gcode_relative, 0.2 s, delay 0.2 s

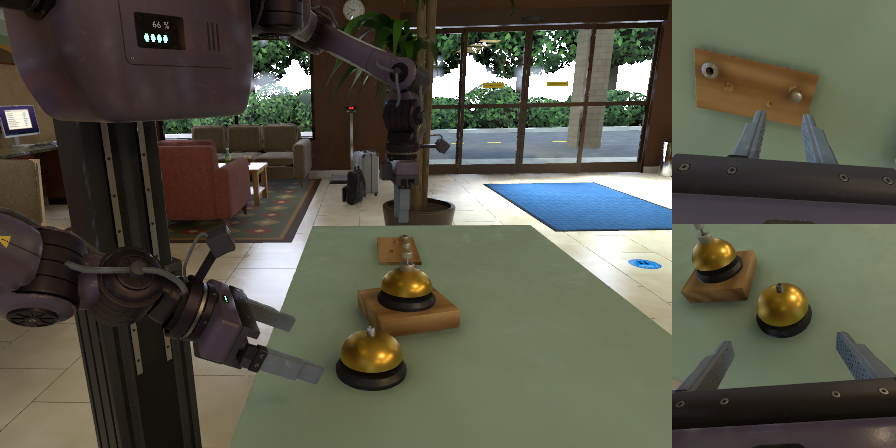R 330 -17 60, 43 74 -51, 85 -52 -3, 110. L 183 471 101, 0 0 -100, 68 -74 0, 38. Base. Camera 694 -385 352, -61 75 -26, 78 63 -2

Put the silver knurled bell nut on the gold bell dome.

T2 G91 G1 X-16.0 Y33.0 Z-15.5 A-0.3 B0.1 C9.2 S37.7
